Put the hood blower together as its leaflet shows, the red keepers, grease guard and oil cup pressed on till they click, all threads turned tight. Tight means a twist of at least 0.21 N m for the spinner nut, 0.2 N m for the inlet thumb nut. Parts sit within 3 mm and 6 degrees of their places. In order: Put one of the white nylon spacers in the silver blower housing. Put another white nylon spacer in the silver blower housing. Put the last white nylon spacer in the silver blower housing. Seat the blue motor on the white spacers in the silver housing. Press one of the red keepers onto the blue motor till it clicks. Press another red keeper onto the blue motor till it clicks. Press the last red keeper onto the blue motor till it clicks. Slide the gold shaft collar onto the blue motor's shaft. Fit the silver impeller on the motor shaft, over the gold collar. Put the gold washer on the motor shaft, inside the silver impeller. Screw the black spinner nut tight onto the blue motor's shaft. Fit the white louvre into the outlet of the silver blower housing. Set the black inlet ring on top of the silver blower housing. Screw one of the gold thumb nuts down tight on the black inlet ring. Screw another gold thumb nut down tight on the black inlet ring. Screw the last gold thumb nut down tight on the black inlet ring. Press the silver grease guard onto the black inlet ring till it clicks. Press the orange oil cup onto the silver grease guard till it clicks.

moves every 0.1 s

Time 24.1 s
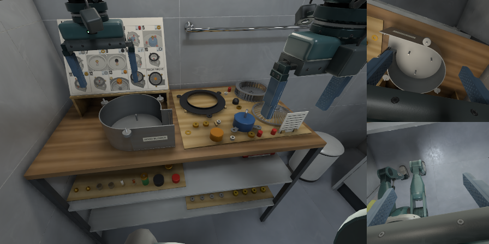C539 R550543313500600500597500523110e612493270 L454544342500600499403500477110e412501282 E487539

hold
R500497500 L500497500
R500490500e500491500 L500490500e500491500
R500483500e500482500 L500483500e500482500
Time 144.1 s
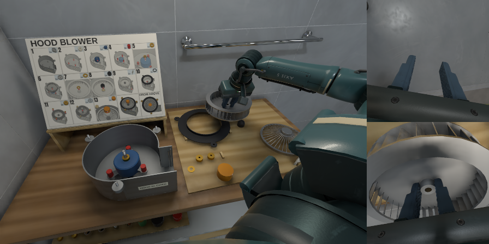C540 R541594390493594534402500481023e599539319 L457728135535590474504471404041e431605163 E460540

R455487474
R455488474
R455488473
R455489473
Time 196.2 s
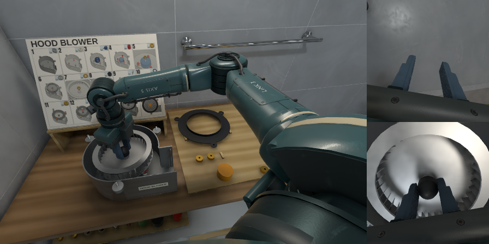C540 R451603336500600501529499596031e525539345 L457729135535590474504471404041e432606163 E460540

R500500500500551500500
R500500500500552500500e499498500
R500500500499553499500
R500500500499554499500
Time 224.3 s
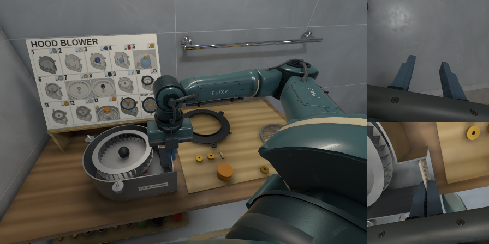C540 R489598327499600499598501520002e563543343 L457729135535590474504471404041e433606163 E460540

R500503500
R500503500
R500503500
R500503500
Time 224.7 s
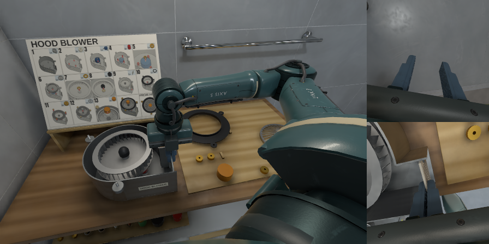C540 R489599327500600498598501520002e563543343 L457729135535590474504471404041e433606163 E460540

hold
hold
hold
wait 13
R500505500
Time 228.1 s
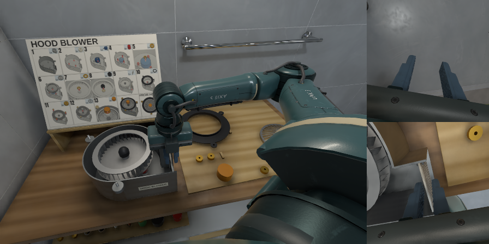C540 R490600327499600499598501519015e563544342 L457729135535590474504471404041e433606163 E460540

R511477511500509500500
R520485520500516500514
R529492530500524500500
R535498535500529500515
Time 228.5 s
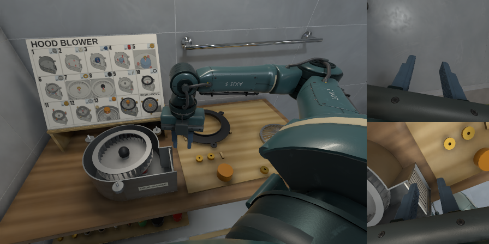C540 R498594335499600499600501496031e573541339 L457729135535590474504471404041e433606163 E460540

R537502537500531500500
R538503538500531499515
R538503538500531499500
R538504538500531499500
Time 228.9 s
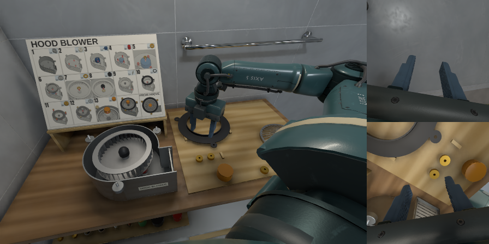C540 R516595354499600499584500445055e586540331 L457729135535590474504471404041e433606163 E460540

R538505538500531499500
R537505537500531500500
R531506531501526500500
R524506523501520499500
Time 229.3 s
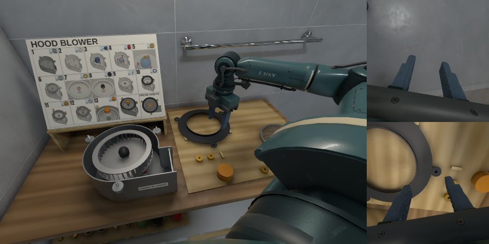C540 R531598368500600500554500416055e592539326 L457729135535590474504471404041e433606163 E460540

R513504513500511499500
hold
hold
hold
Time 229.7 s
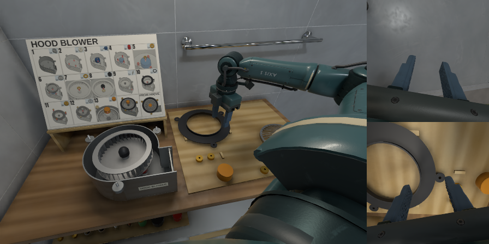C540 R533598371500600499548499412055e593539325 L457729135535590474504471404041e433606163 E460540

hold
R500511501
R500522501
R501530501
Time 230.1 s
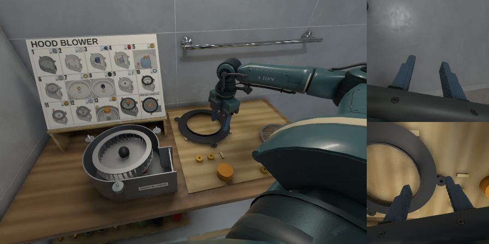C540 R533604371500600499548499413055e592540326 L457729135535590474504471404041e433606163 E460540

R501533501
R500533501501500500500
R500530501
R500525500
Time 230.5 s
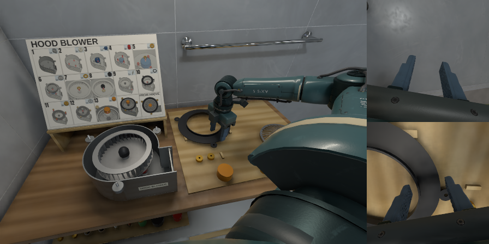C540 R533618371500600500549500413055e590542327 L457729135535590474504471404041e433606163 E460540

R500519500
R501511500
R500503500
hold
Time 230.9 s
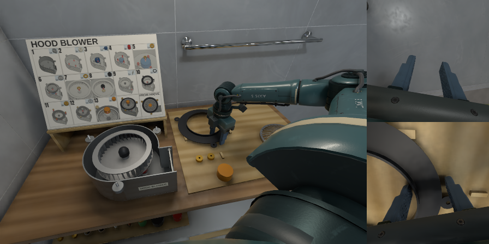C540 R533622371500600500549500413055e590543328 L457729135535590474504471404041e433606163 E460540

R500499500500500500473
hold
hold
hold
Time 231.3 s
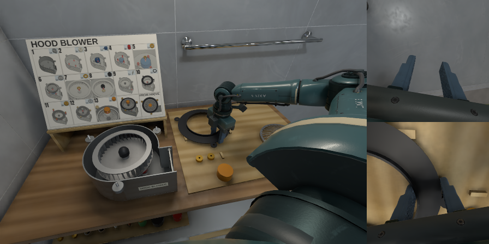C540 R533622371500600500549500413040e590543328 L457729135535590474504471404041e433606163 E460540

hold
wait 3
R500485500
R500469499
R499456499
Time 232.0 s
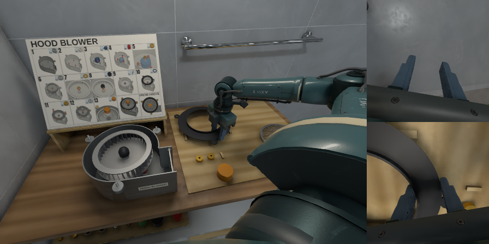C540 R533616371500600500549500413040e591541327 L457729135535590474504471404041e433606163 E460540

R499449499
R498445499
R497446498
R496447497
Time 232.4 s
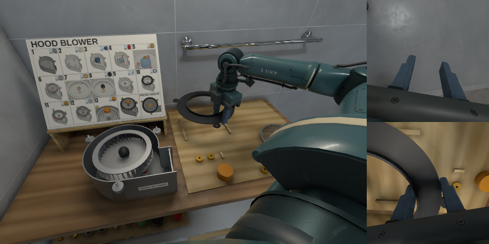C540 R533596370500600500548500413040e593539325 L457729135535590474504471404041e433606163 E460540

R494447496
R492447495e492493507
R489448493e489491510 Le500500500
R485450490
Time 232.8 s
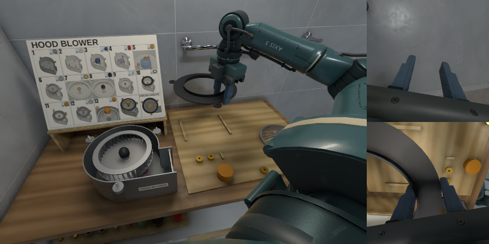C540 R530573369500600500548500412040e589536328 L457730135535590474504471404041e433606164 E460540

R480453487
R472461481e478487515
R465471477e477480513
R459484473
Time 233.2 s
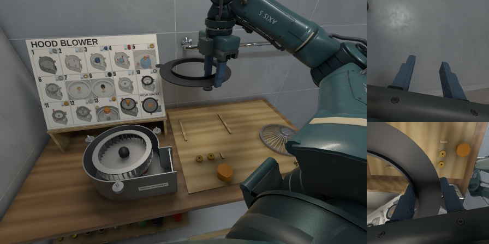C540 R517552360501600500548500412040e580530335 L457729135535590474504471404041e433606163 E460540

R456495471500501501500
R455506471
R456512472
R457517471e470496511
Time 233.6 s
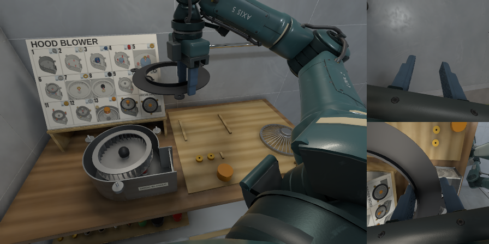C540 R501553349501600500547500412040e567527341 L457729135535590474504471404041e433606163 E460540

R458519472500501501500e468497510
R458521473e466499509
R459524474e464501508
R460526474500501500500e463503507
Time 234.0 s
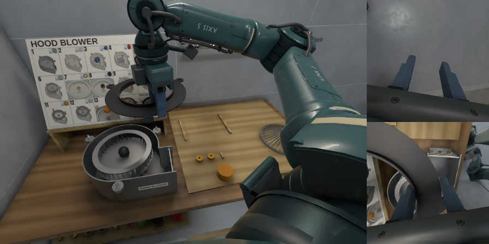C540 R480563336500600500546500411040e552526345 L457729135535590474504471404041e432606163 E460540

R461527474
R463531476
R467534479500500501500
R477534485
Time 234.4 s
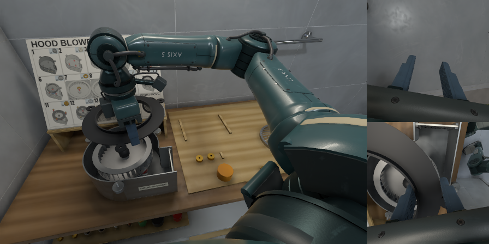C540 R464577325501600500545500411040e535530346 L457729135535590474504471404041e433606163 E460540

R486530491
R494517496
R498505499
hold
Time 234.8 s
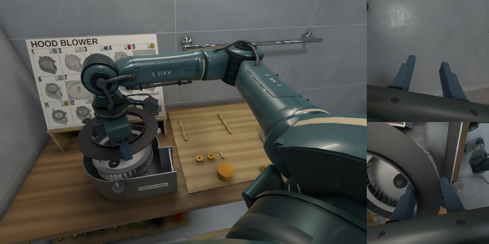C540 R460585322500600500546500411040e531534346 L457729135535590474504471404041e433606163 E460540

hold
R502506492500501501500
R503513483
R503516481501500501500
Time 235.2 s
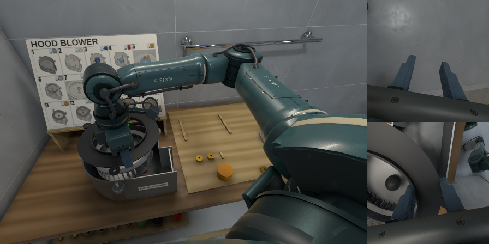C540 R461588319499600500545500411040e531535346 L457729135535590474504471404041e433606163 E460540

R502516484
R501510491
hold
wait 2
R500502500
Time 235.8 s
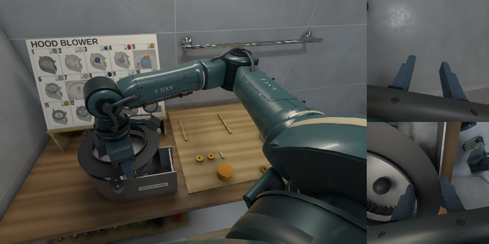C540 R461592314499600500545501411040e530537346 L457729135535590474504471404041e433606163 E460540

R500504500
R500505500
R500505500
R500505500
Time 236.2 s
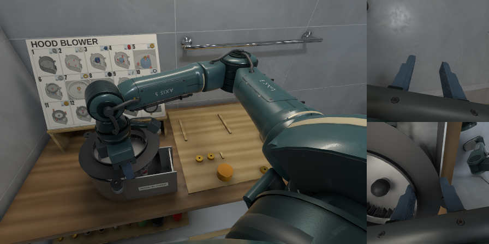C540 R462594314499600500545501411040e530538346 L457729135535590474504471404041e433606163 E460540

R500506500
R500506501
R500505501
R500504500
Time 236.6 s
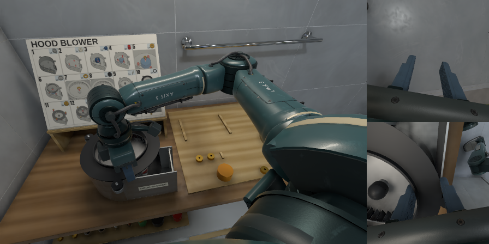C540 R461597315499600500545501411040e530540346 L457729135535590474504471404041e433606163 E460540

R500505500
hold
R500500500
hold
hold
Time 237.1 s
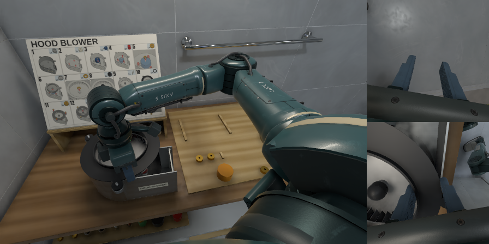C540 R461597315499600500545501411040e530540346 L457729135535590474504471404041e433606163 E460540

hold
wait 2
R500500500500501500510
hold
hold
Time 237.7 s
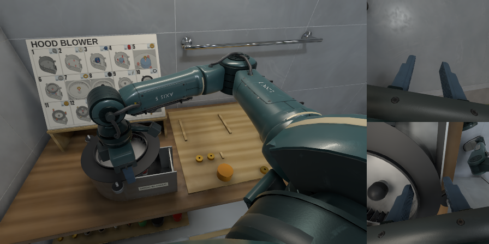C540 R461597315499600500545500411050e530540346 L457729135535590474504471404041e433606163 E460540

hold
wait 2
R503489501
R507479503500499500500
R520480509500497500500
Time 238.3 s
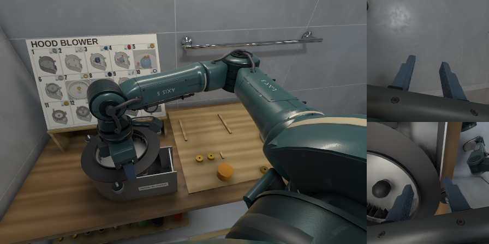C540 R462594315499600500545501411050e532538346 L457729135535590474504471404041e433606163 E460540

R533489515500495500497
R543497518500494500500
R548502519500494500500
R551504519500493499500
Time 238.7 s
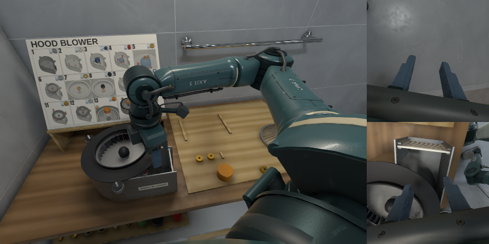C540 R480590322498600500552501415050e552537346 L457729135535590474504471404041e433606163 E460540

R552506518500493499500
R552507516501493499494
R553507514501493499494
R553507512500493499500
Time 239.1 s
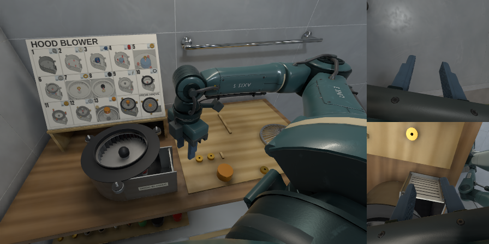C540 R500592329499600501560501420041e578539336 L457729135535590474504471404041e433606163 E460540

R553507511500493499500
R553508509500493499500
R554509508500493500496
R554509506500493500500e539497450
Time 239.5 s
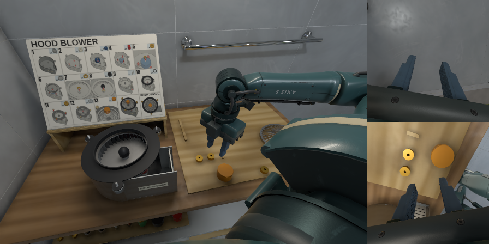C540 R526596333499600500569501428037e600537317 L457729135535590474504471404041e433606163 E460540

R554509504500492499500e534499449
R553510501501492499500
R553511500501493499500
R553513497500493499500
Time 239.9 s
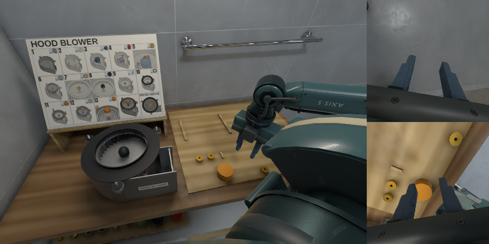C540 R550601334499600500577501436037e613535294 L457729135535590474504471404041e432606163 E460540

R551515496500492499500e511495455
R541518496500494499500e506498467
R529518497500496500500
R515512498
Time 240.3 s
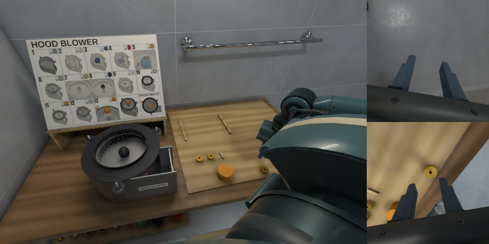C540 R568608333499600500582501443037e616534278 L457729135535590474504471404041e433606163 E460540

hold
R500500500500500499500
hold
R500501500
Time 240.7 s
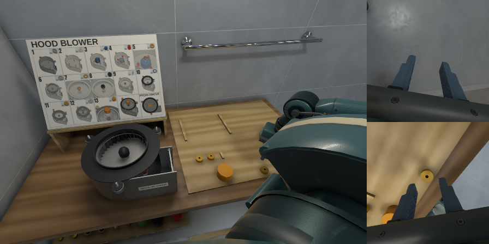C540 R569609332500600500583500444037e616534278 L457729135535590474504471404041e433606163 E460540

R499509500
R498517501
R498522501
R499524500e499504510
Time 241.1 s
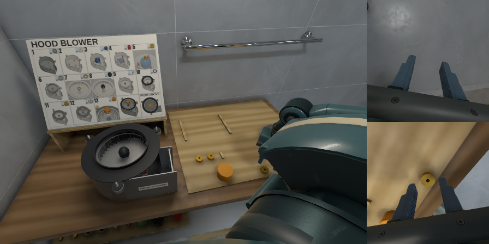C540 R569614333500600500583500444037e616534281 L457729135535590474504471404041e433606163 E460540

R499522500e499505508
R499516500
R500508500
R500503500
